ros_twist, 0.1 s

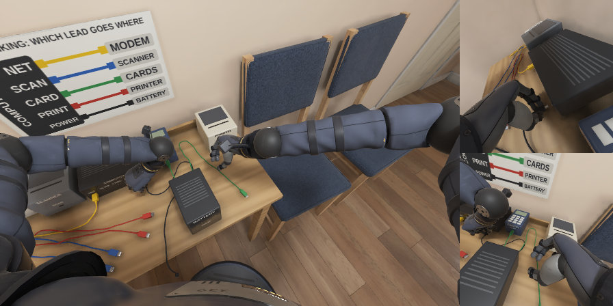R 451 99 162, -22 35 -91, 84 54 0, 20, tips 15 29 124, 24 64 125, 7 65 126, -10 40 66, -21 39 60. L 402 369 41, 13 10 -99, 61 -80 0, 7, tips 15 -36 123, 24 -58 125, 5 -58 125, -10 -43 56, -22 -42 51. Base. Head 9 54. Camera 122 11 685, 57 9 -81, 15 -99 0

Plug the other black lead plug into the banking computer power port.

right_twist: {linear: {x: 0.000, y: 0.000, z: 0.000}, angular: {x: 0.00, y: 0.00, z: 0.00}}
right_gripper: {position: 0.020}
right_thumb: {thumb_x: 0.000, thumb_y: 0.000, thumb_z: 0.000}
right_index: {index_x: 0.000, index_y: 0.000, index_z: 0.000}
right_middle: {middle_x: 0.000, middle_y: 0.000, middle_z: 0.000}
right_ring: {ring_x: 0.000, ring_y: 0.000, ring_z: 0.000}
right_little: {little_x: 0.000, little_y: 0.000, little_z: 0.000}
left_twist: {linear: {x: 0.000, y: 0.000, z: 0.000}, angular: {x: 0.00, y: 0.00, z: 0.00}}
left_gripper: {position: 0.000}
left_thumb: {thumb_x: 0.000, thumb_y: 0.000, thumb_z: 0.000}
left_index: {index_x: 0.000, index_y: 0.000, index_z: 0.000}
left_middle: {middle_x: 0.003, middle_y: 0.011, middle_z: -0.011}
left_ring: {ring_x: 0.000, ring_y: 0.000, ring_z: 0.000}
left_little: {little_x: 0.000, little_y: 0.000, little_z: 0.000}
cmd_vel: {linear: {x: 0.000, y: 0.000}, angular: {z: 0.00}}
head: {pan: 0.00, tilt: 0.00}
